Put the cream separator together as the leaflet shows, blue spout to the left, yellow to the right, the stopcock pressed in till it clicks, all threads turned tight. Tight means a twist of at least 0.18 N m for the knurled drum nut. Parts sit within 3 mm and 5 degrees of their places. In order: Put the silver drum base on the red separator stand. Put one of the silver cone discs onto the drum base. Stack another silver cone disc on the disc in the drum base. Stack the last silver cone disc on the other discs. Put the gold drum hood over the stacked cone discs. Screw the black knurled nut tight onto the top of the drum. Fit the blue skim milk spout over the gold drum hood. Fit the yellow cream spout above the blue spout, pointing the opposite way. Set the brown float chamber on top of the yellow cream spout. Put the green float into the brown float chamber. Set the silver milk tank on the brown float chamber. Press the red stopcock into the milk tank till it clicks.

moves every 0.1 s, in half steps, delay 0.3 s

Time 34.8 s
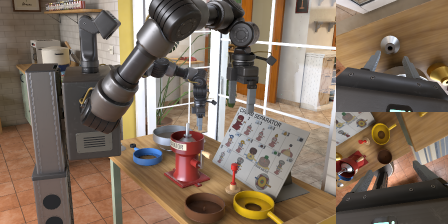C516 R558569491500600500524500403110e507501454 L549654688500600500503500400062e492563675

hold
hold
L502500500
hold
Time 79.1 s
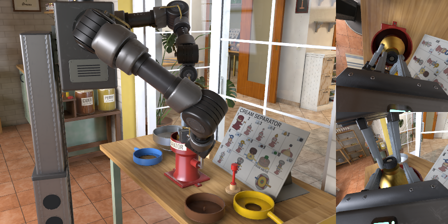C516 R524616579482510598598499518060e528565464 L524611576500600501592499540028e515500620

L500502498500618502500e500506508
R500522498492500502505 L502502498500614502500
L500502498500588502500
L500502498500558502500
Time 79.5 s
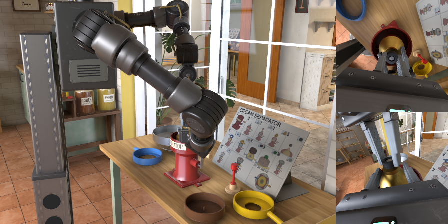C516 R523616579482510598598499518059e528565464 L524611576501600500592499460028e515500621

L500502498500528500500
hold
L500500498500502502500
hold
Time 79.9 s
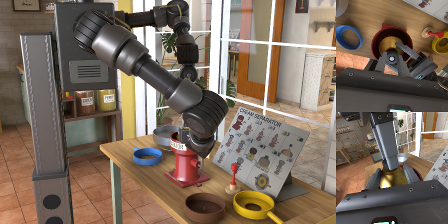C516 R524616579482510598598499518059e529565464 L524611576500600500551500414028e515499620

hold
hold
hold
L500500498500498500514
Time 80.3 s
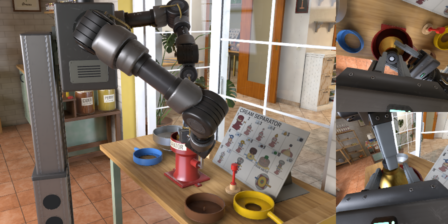C516 R524616579482510598598499518059e529565464 L524611576500600500547500412028e515498620

L500500498500492500500
L500500498500476502500
L500502500500454502500
L502502502500424500500
L502502502500400500500
L504500500500386500500
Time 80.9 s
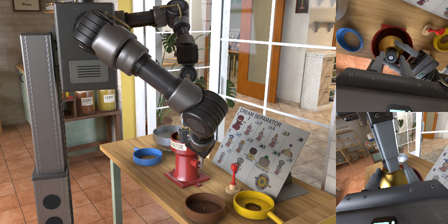C516 R523616579482510598598499518059e529565464 L524611576500600500552500415042e515499620

L502502500500384500500
L502500500500384500500
L502502500500384500500
L504500500500382500500
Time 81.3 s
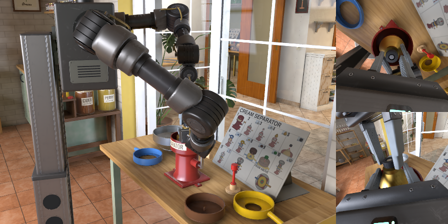C516 R523616580482510598598499518059e529565464 L524611576500600500592500462042e515503623

L502502500500384500500e500520512
L502502502500384500500
L502502500500386500500
L502502500500384500500
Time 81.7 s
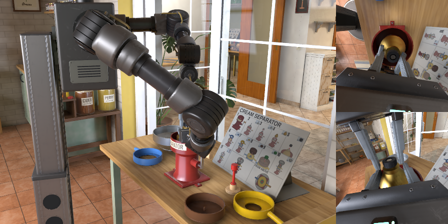C516 R523616580482510598598499518059e529565464 L524611576500600500592500540042e515509627

L502500500500382500500
L502502500500384500500
L502502500500384500500e500506500
L502502500500382500500e502498496
